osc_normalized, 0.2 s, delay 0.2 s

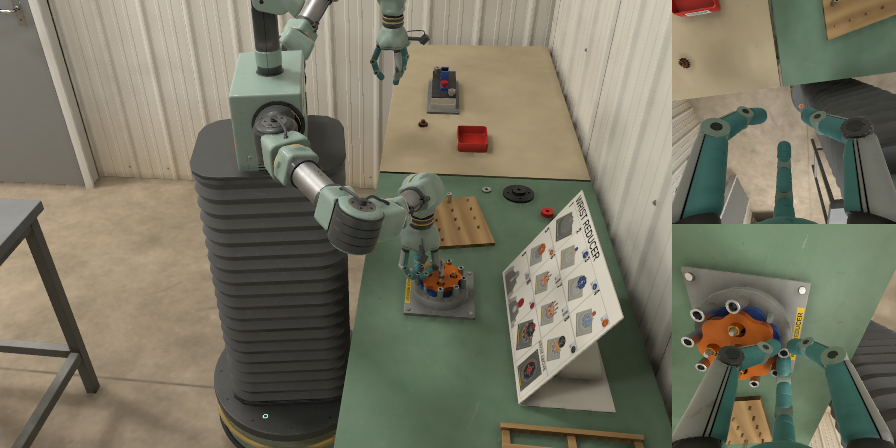R 364 -326 934, -1 0 -100, -84 55 1, 9, tips 0 -13 146, 11 6 146, -11 6 146. L 355 250 1196, 0 0 -100, 23 -97 0, 45, tips 0 31 147, 27 -15 147, -27 -15 147. Base. Camera 169 -1532 1965, 0 81 -59, 100 -3 -4

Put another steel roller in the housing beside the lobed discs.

[0.000, 0.017, 0.118, 0.000, 0.000, 0.000, 0.83, 0.000, 0.008, 0.002, -0.011, -0.002, 0.002, 0.010, -0.003, 0.002, 0.000, 0.000, 0.000, 0.000, 0.000, 0.000, 0.36, 0.000, 0.000, 0.000, 0.000, 0.000, 0.000, 0.000, 0.000, 0.000, 0.000, 0.000, 0.000]
